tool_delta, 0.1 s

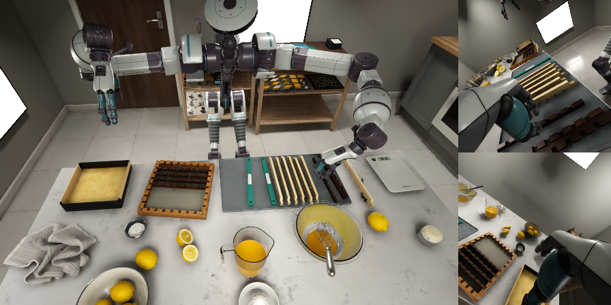R -422 549 802, -1 100 -1, 10 0 -99, 119, tips 21 -14 152, 30 130 154, 6 130 155. L 433 866 767, -5 100 0, 98 5 17, 15, tips 21 -40 153, 30 -76 154, 6 -75 154. Base. Camera 913, 0 70 72, 100 0 0

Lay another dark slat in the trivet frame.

R500501500t500500500i500500500m500500500 L501502501499500500501t500500500i500500500m500500500 B500500500
